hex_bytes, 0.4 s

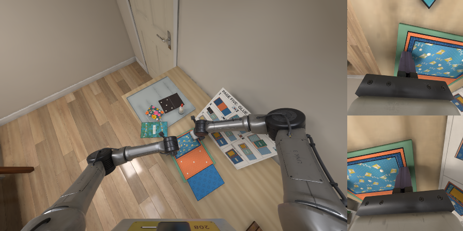R 153 775 195, 0 100 0, 88 0 47, 0. L -13 775 105, -1 100 0, 88 1 47, 0. Base. Head 0 66. Camera 802, 0 91 41, 100 0 0

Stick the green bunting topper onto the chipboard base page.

7D769D7CC8008008009DF7D86CA737800800800FFF800800800800800
